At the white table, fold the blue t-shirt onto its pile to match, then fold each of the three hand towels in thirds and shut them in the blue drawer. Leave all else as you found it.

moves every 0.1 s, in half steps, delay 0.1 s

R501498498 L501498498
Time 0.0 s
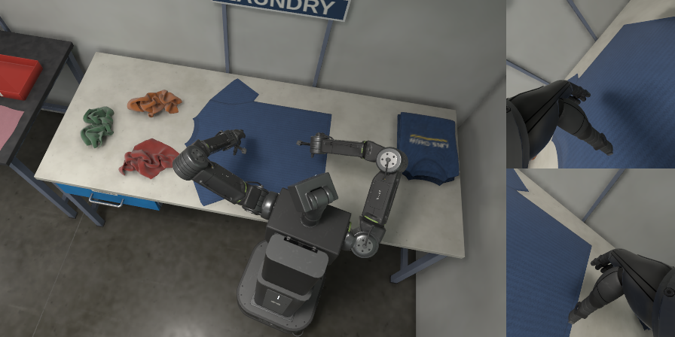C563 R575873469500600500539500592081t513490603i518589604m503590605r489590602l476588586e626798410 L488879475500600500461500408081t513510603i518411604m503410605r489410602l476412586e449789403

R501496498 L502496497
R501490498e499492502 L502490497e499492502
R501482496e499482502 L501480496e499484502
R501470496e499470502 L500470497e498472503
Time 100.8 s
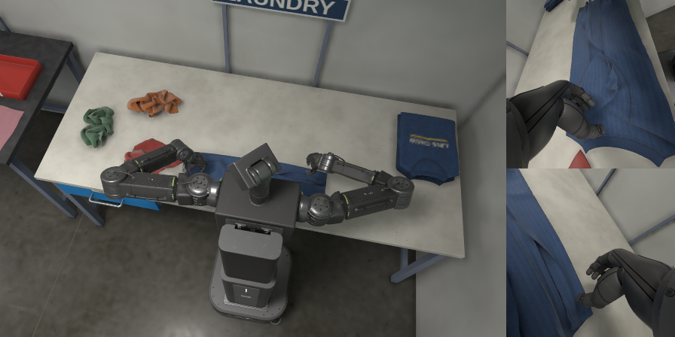C563 R570886450502600493471508596035t512516604i518563605m503563605r490564602l477565592e634817389 L440889447477597489410474464035t513485605i518437605m503437605r490437602l476435592e380816396

R448446536512466504500 L454456521507536488500
R462460527510474503500 L468468516504526491500
R479478514
R492490504 L493494502501506498500
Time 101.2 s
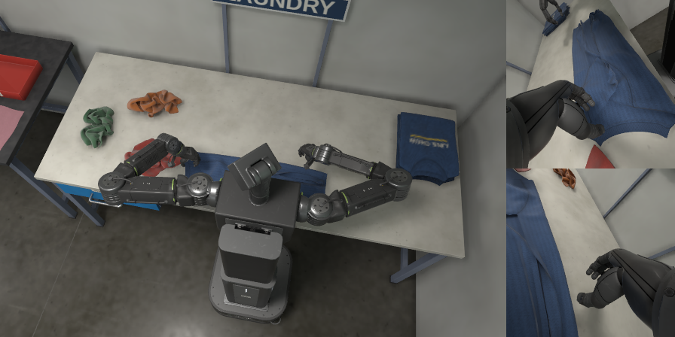C563 R561877457501600499453501588035t512516604i518563605m503563605r490564602l477565592e632814396 L432882451483598497403482483035t513485605i518437605m503437605r490437602l476435592e379816391

hold
hold
hold
B499503500
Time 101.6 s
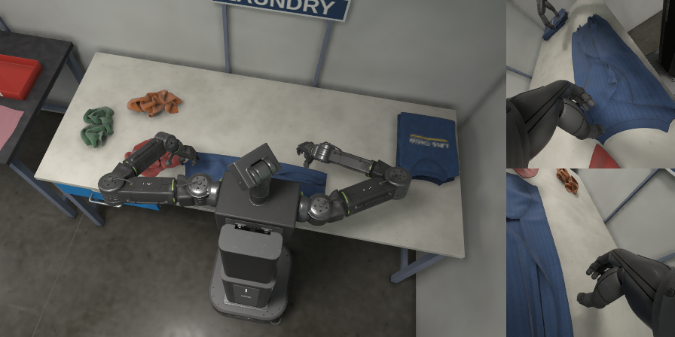C563 R560877457500600500451500587035t512516604i518563605m503563605r490564602l477565592e632814396 L432882452483598497403483484035t513485605i518437605m503437605r490437602l476435592e379816391

B495511500
B489523500
L494500495 B483536500
B479546500
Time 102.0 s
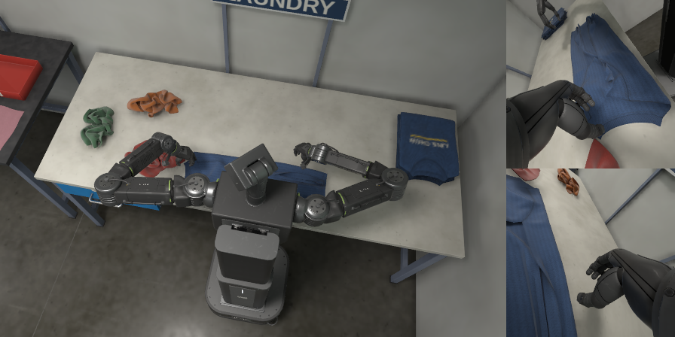C563 R555877456499600500451500587035t512516604i518563605m503563605r490564602l477565592e628814395 L426882450482598497403482484035t513485605i518437605m503437605r490437602l476435592e375816389

B476553500
B474557500
B473559499
B474558499
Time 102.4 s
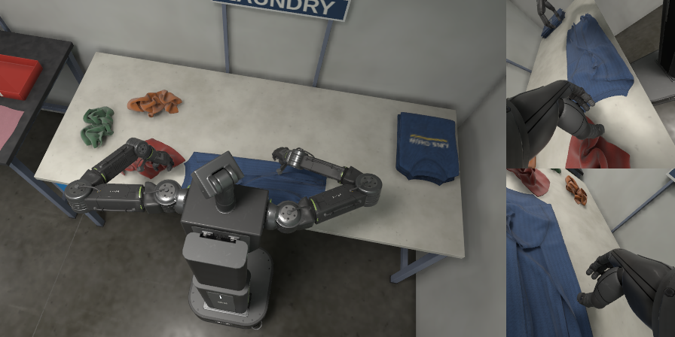C563 R529877450500600500451500587035t512516604i518563605m503563605r490564602l477565592e605814389 L401882444483598497403483484035t513485605i518437605m503437605r490437602l476435592e352816384

B476553500
B479546500
B483536500
B489525500
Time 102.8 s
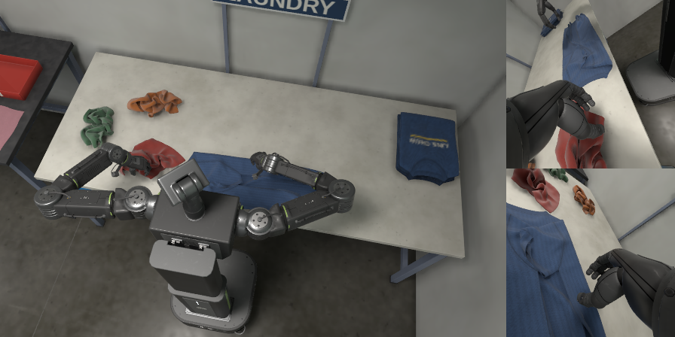C563 R506876444500600500451500587035t512516604i518563605m503563605r490564602l477565592e582814384 L378882438483599497403483484035t513485605i518437605m503437605r490437602l476435592e328816378

B495512500
hold
hold
hold
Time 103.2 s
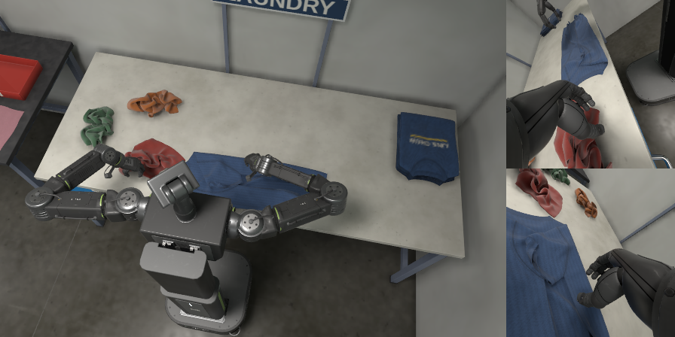C563 R502877443500600500451500587035t512516604i518563605m503563605r490564602l477565592e575814381 L374882437483598497403483484035t513485605i518437605m503437605r490437602l476435592e321816377

hold
hold
hold
hold
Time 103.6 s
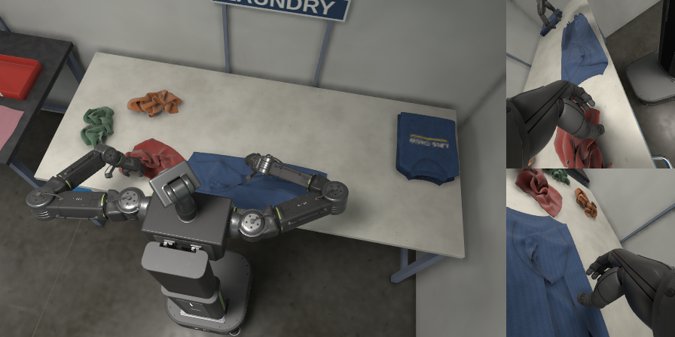C563 R502877443500600500451500587035t512516604i518563605m503563605r490564602l477565592e575814382 L374882437483599497403483484035t513485605i518437605m503437605r490437602l476435592e322816377

hold
R472506514500488500500 L527506490500504497500
R442514531500476500500 L550514483501510496500
R417520545500466500500 L571520478500514493500
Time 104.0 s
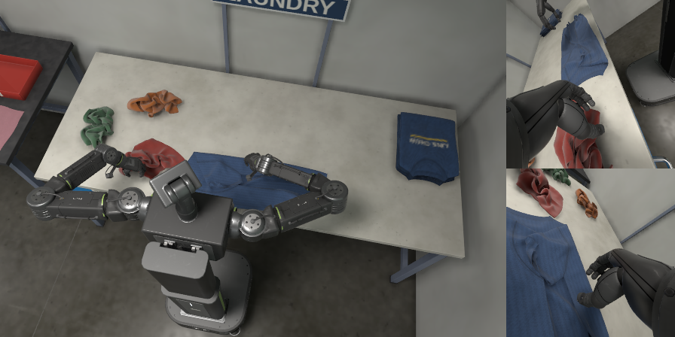C563 R501877444500600500449500586035t512516604i518563605m503563605r490564602l477565592e574814383 L376882437483599497403483485035t513485605i518437605m503437605r490437602l476435592e322816377

R409522552500462500500 L578522479500516493500
R406522552502460501500e438498603 L582522477499516492500
R406522552502460501500 L582522474499516492500t500499500
R406522549502460501500m500499500 L583520472500516490500i500501500
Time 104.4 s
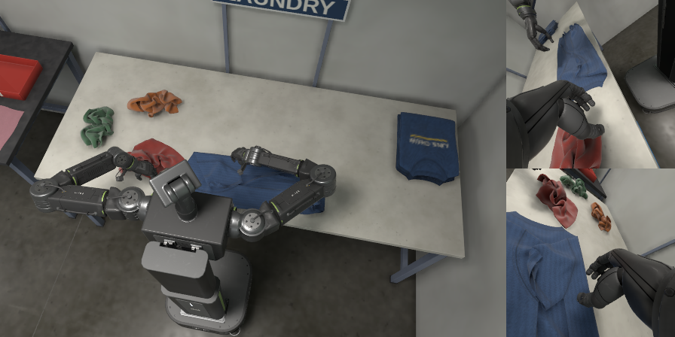C563 R486881452500600499432501574035t512516604i518563605m503563605r490564602l477565592e566815399 L388886434487599498401487494035t513485605i518437605m503437605r490437602l476435592e322816384

R406520552502462501500 L585520473500516490500
R406522552502462501500 L584522475500516490500
R406522552502462501500r500499500l500499500 L584522475502516491500m500501500r500501500l500501500
R406522552502460501500 L584522475502516491500
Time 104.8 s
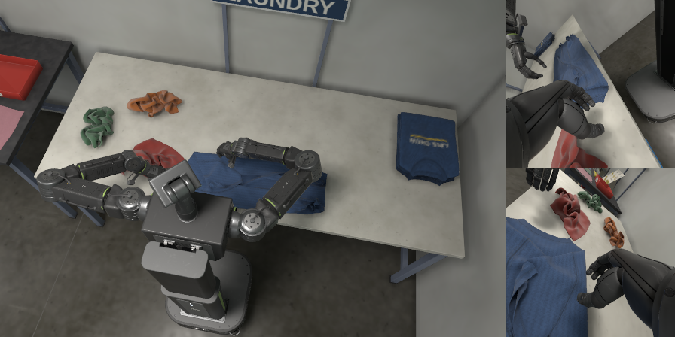C563 R471885461501600499418501558034t512516604i518563605m503562605r490564602l477565592e554814413 L402890431491600499400491503034t513484605i518438605m503437605r490437602l476435592e324817395

R406522552502460501500 L584522475500514493500
R406522552502460501500 L584522475499514492500e539520584
R406522552502460501500 L584522475499516492500e544520585
R406522552502460501500t500501500i500499500 L584522475500516490500e552522584
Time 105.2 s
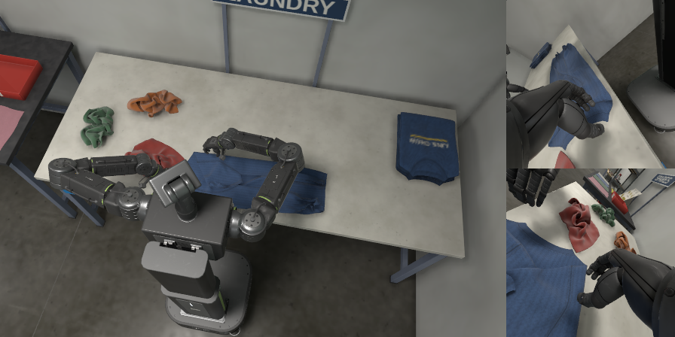C563 R456889469501600499408501538034t512516604i518563605m503562605r490563602l477564592e539818424 L415894427495600500401495511033t513484605i518438605m503438605r490437602l476436592e329820408

R411520549503464502500 L579520474500516490500e553522577
R435514534502474504500 L557514480
R464506518 L532506487
R486500505502494501500
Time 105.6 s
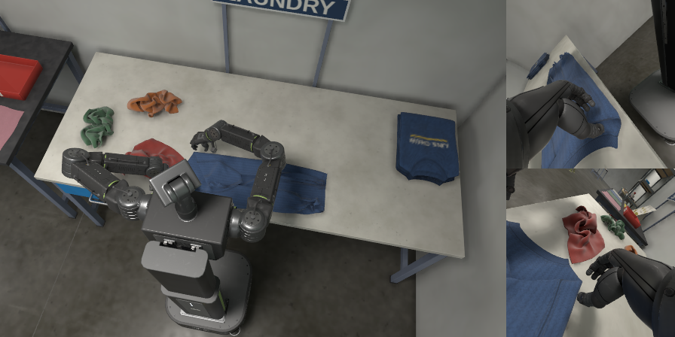C563 R443892476500600499402500521033t513516604i518562605m503562605r490563602l477564592e523827429 L426897424499600500402500518033t513484605i518438605m503438605r490437602l476436592e336824420

hold
hold
hold
hold
hold
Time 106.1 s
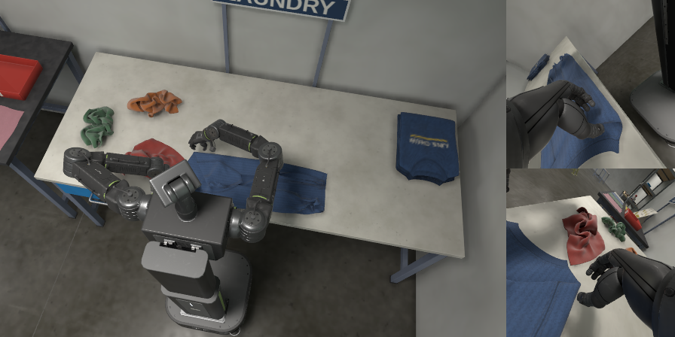C563 R442892477500600500402500519033t513516604i518562605m503562605r490563602l477564592e521828430 L427897424500600500402500519033t513484605i518438605m503438605r490437602l476436592e337824421

R504498498
hold
hold
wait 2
R497520498 L504514498
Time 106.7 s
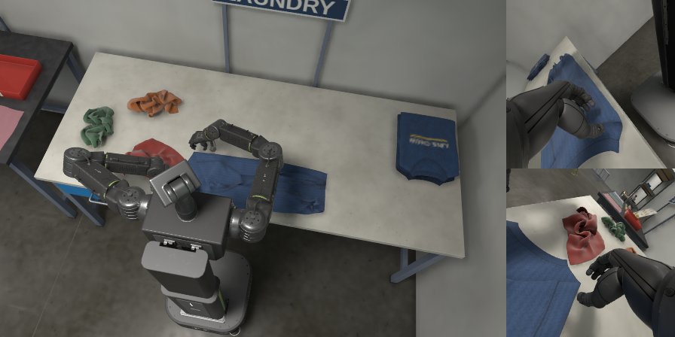C563 R442892477500600500402500519033t513516604i518562605m503562605r490563602l477564592e521828430 L427897424500600500402500519033t513484605i518438605m503438605r490437602l476436592e337824421

R491542496 L506530499
R486560495 L507544498
R485568496e470540497 L507548498
R487568498e468540496 L505548496
